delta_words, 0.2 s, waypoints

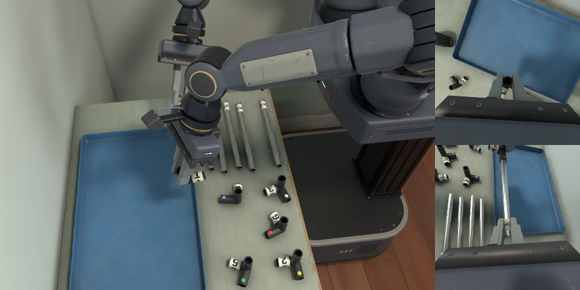R -78 690 628, -13 72 -68, -95 -28 -11, 12. L -66 674 429, -27 94 -21, -43 8 90, 17. Camera 811, 0 81 59, 100 0 0

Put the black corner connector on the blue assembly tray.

R left 1 away 8 tipaway 0 close 11 L down 1 away 2 tipaway 0 close 17
